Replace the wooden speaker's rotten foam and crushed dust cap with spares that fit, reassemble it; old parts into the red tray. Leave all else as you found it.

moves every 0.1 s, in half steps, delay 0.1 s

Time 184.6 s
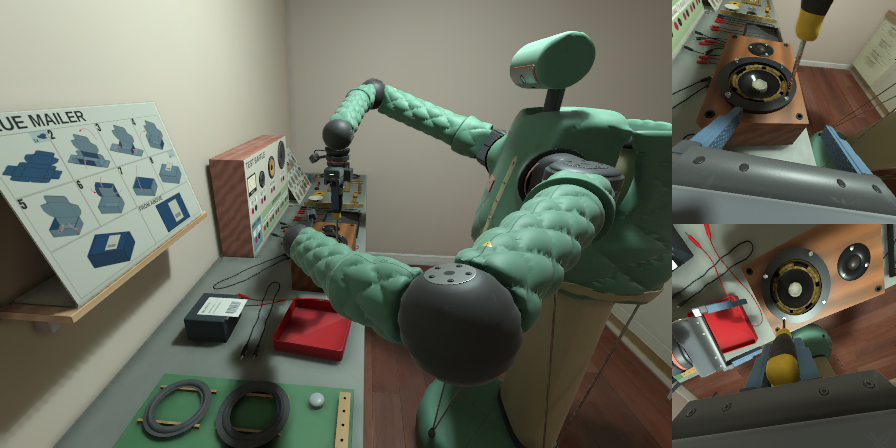C523 R501585484500600500541500591029e541504601 L495614468530553579594500465110e533552315

R504496502498612501500e502476487
R502498503500610500500e502468480
R501496502500610500500
R503496501500608500500e502472480
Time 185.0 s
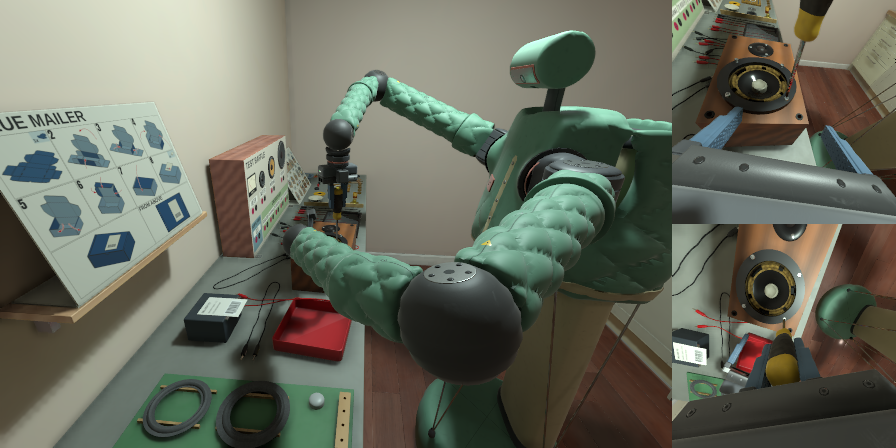C523 R501585484500600500595501530029e543496599 L495614468530553579594500465110e533551315

R504496502500610500500
R504496502501610502500e503468477
R504496502498610501500e504466475
R504496502498610501500
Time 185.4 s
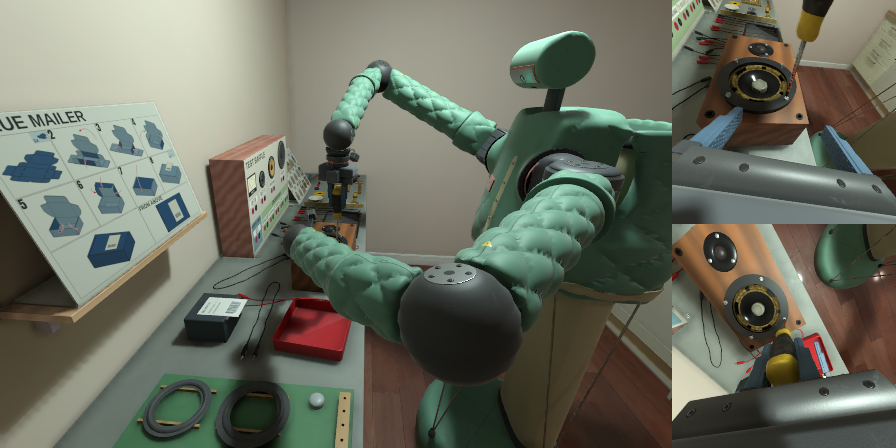C523 R501585484499600500586501449029e545488596 L495614468530553579594500465110e533552315

R504496502500612500500e504464467
R503498501500612500500
R503496501501612502500e507460461
R504496502500614500500
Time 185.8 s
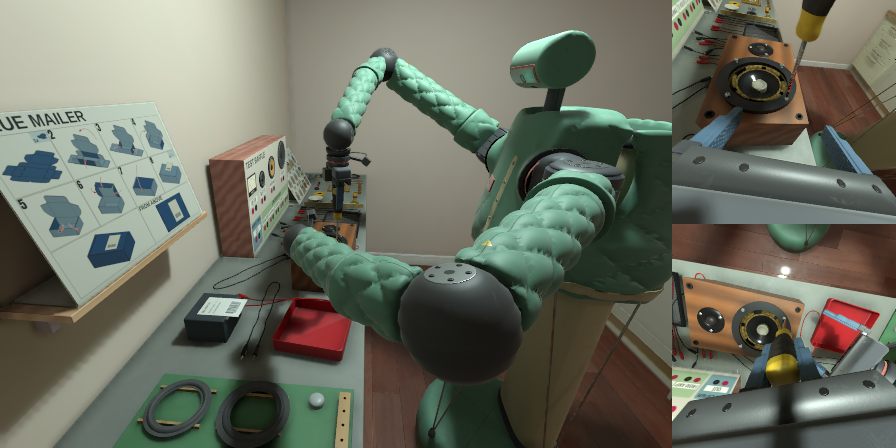C523 R502585484499600500509500400029e549475588 L495614468530553579594500465110e533552315

R504496502500618500500e509454453
R503496501500616500500
R503496501500614500500
R501498502500586500500
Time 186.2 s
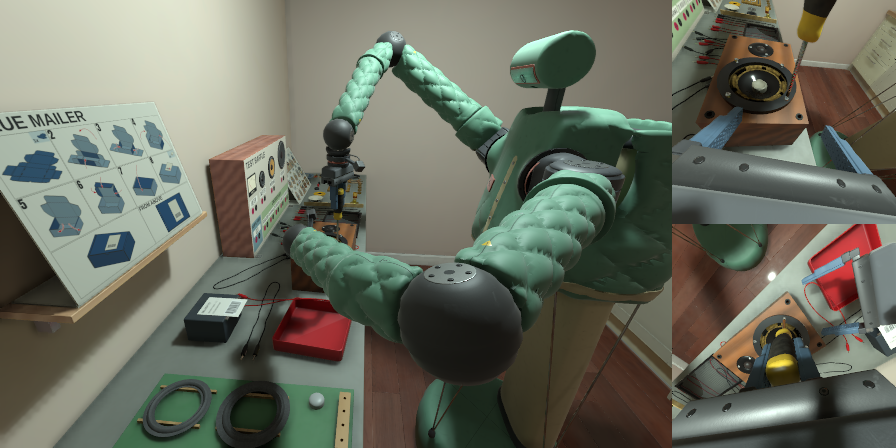C523 R502585484500600500437500423029e553465581 L495614468530553579594500465110e533551315

R501496502501540502500
R502496503
R502496503500500500500
hold
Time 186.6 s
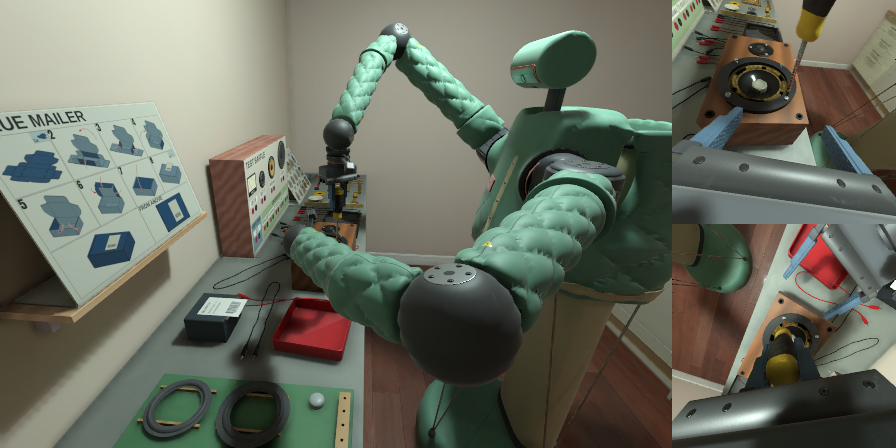C523 R501584484500600501417500444029e555460576 L495614468530553579594500465110e533551315

R504502502
R504512502
R503512501e482514490
Re485510490
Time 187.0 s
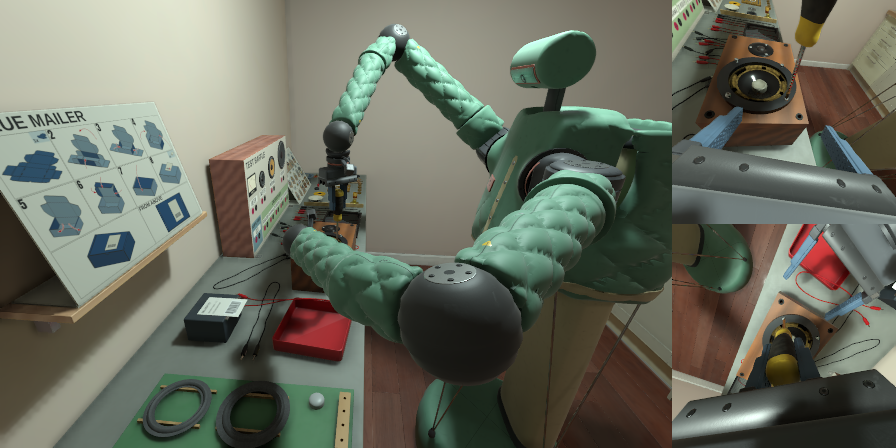C523 R502586484500600500417500444029e555461576 L495614468530553579594500465110e533551315

R504502502500470500500
R504502502500422500500
R502502503500392500500e465568544
R503502505499386498500
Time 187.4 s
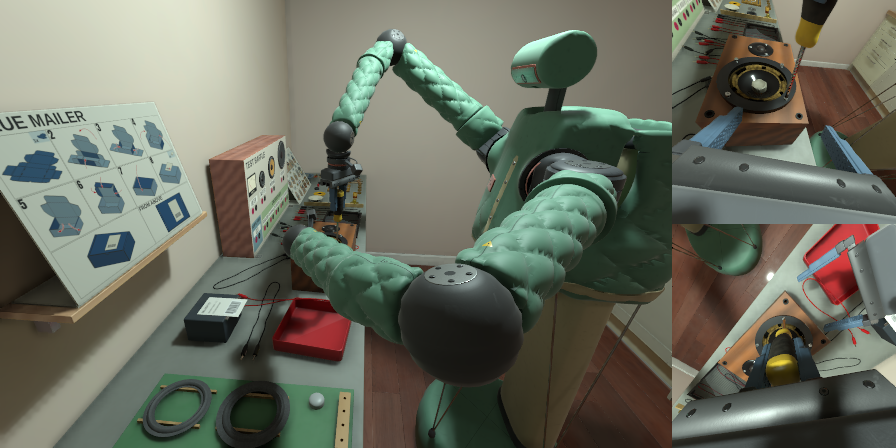C523 R502586484499600501444501417029e553465579 L495614467530553579594500465110e533551315

R503502505499384498500e468568540
R504502502500382500500
R504502502500382500500e470564527
R502502503500386500500
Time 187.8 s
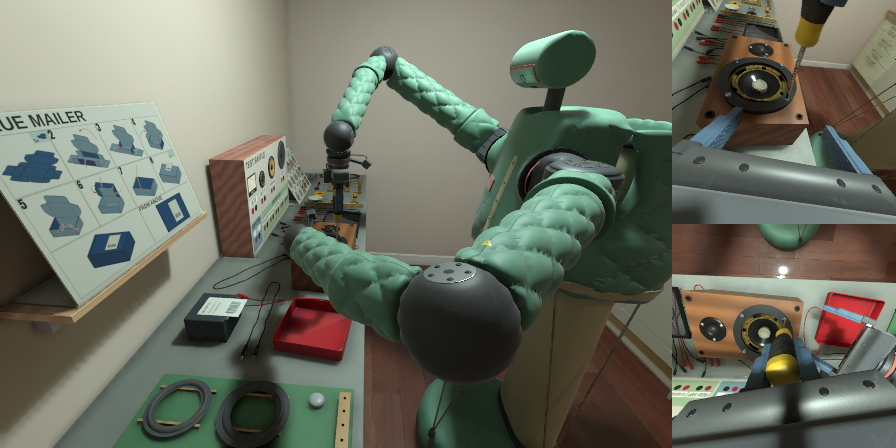C523 R502586484499600500539500408029e548479591 L495614468530553579594500465110e533551315

R502502503502388499500
R501502502502388499500e477556516
R502502503500390500500
R502502503500388500500e480552514
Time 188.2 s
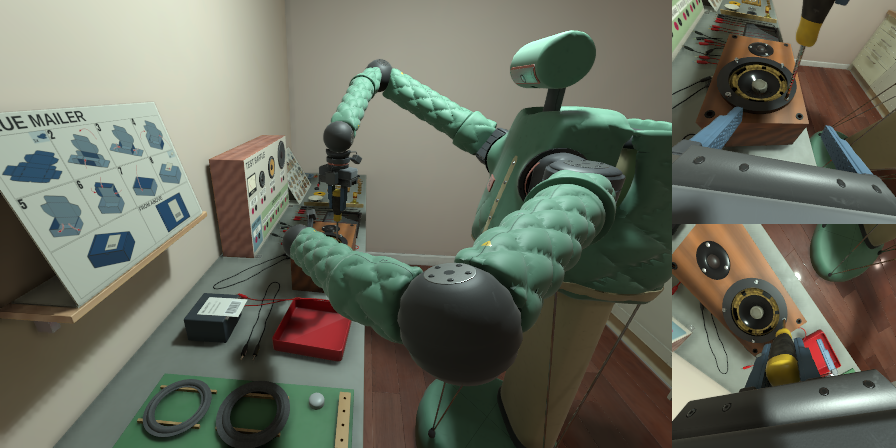C523 R501586484500600500591500458029e545487595 L495615468530553579594500465110e533551315

R502502503500390500500
R501502502500390500500e480548509
R501502502500388500500
R503502501501388502500e482544506
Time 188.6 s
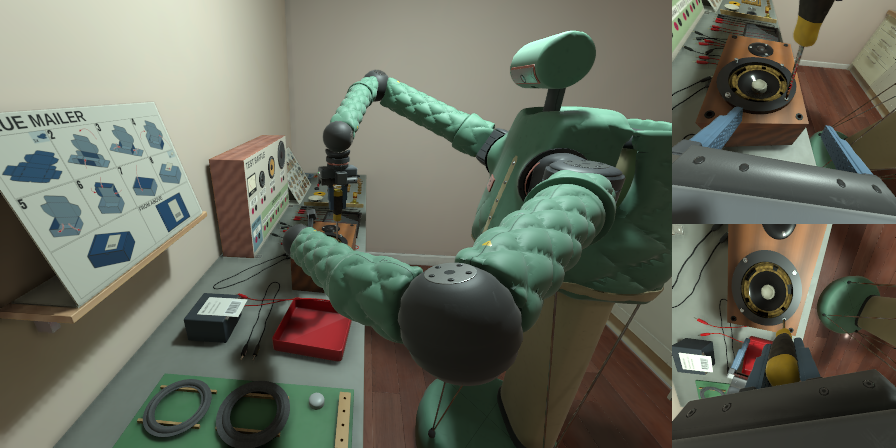C523 R501586484500600499592500539029e543496599 L495614468530553579594500465110e533551315

R503502501501390502500
R501502502500390500500e484542505
R502502503500390500500
R502502503498388501500e488538503
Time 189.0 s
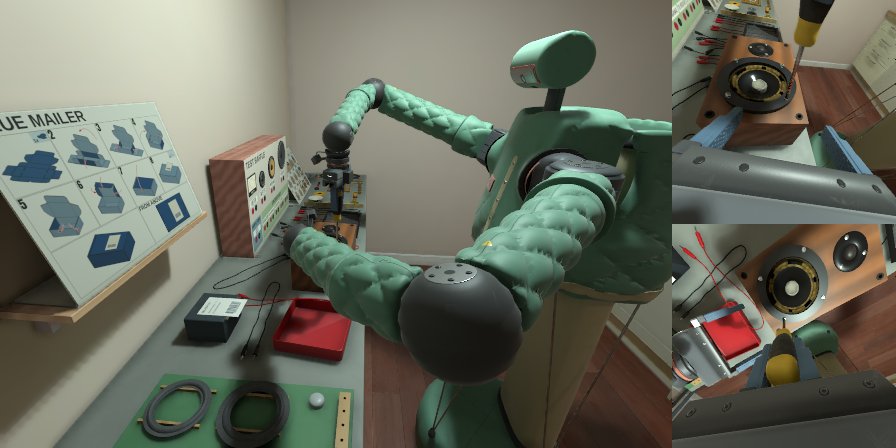C523 R501586484501600500533500594029e541503601 L495614468530553579594500465110e533551315

R504502502500388500500
R503502501500386500500
R503502501500392500500e487538501
R503496501500426500500
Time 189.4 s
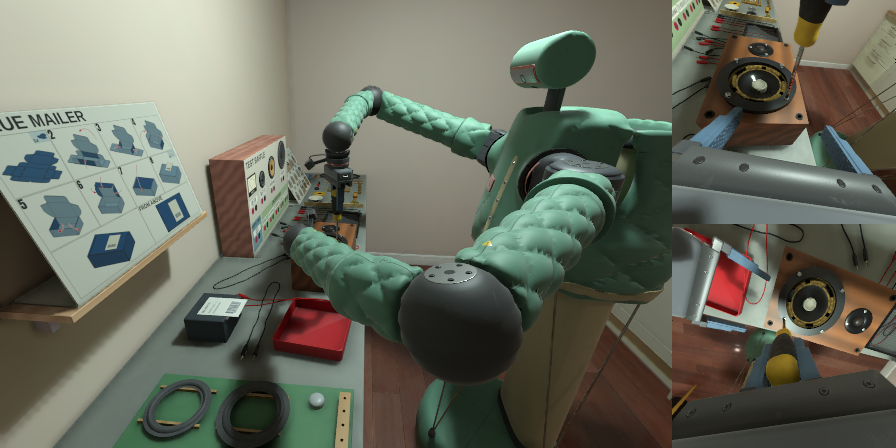C523 R501586484501600500443500582029e539511603 L495614468530553579594500465110e533551315

R504488502498470501500
R504486502
R504488502500502500500
R503494501500538500500e497494490
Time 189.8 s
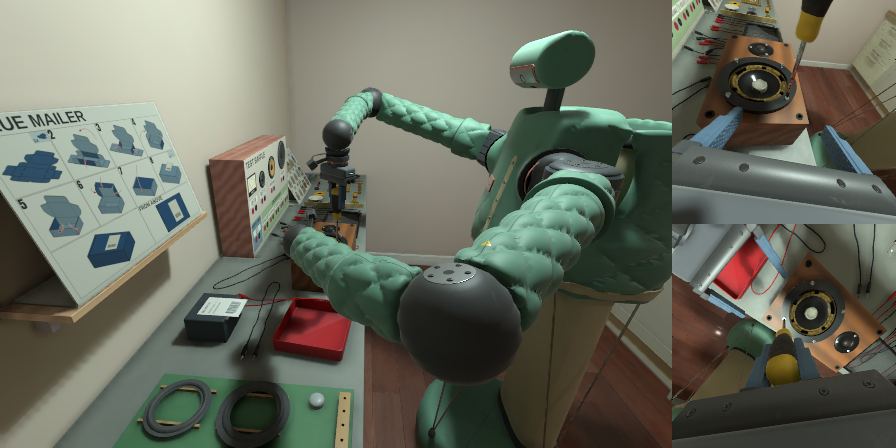C523 R502584484501600500434501575029e539512604 L495614468530553579594500465110e533551315

R502496499500582500500
R503498501500604500500e500480488
R502496503500608500500
R502496503500612500500e501476490
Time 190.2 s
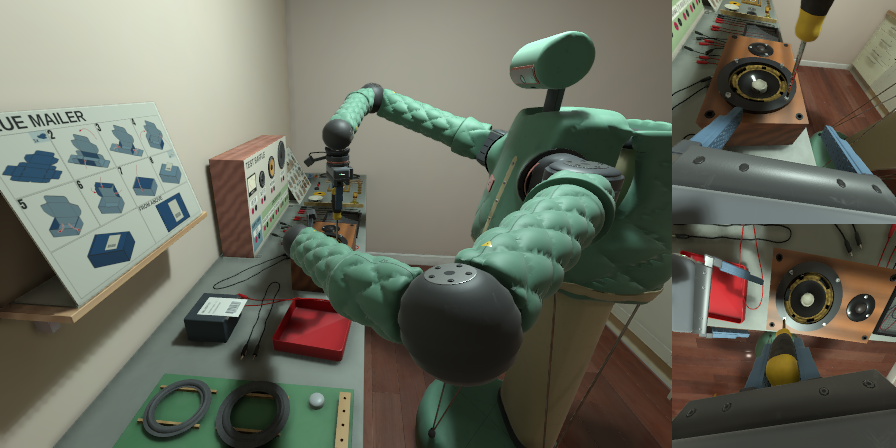C523 R501584484501600500488501599029e540508602 L495614468530553579594500465110e533552315

R502496503501610502500
R504496502501608502500e502476487
R504496502498608501500
R504498502498610501500e502474485
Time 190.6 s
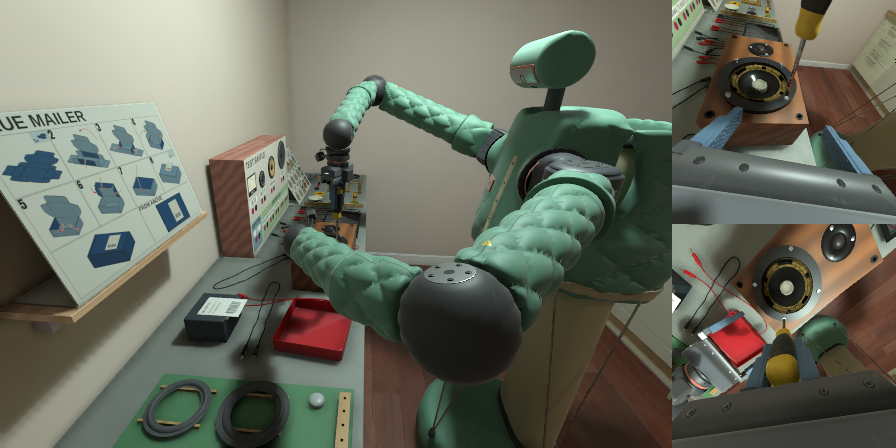C523 R501584484500600499574500568029e542499601 L495615468530553579594500465110e533552315

R502496503500610500500
R503496501500610500500e501470478
R503498501500610500500
R504496502500610500500e505466476
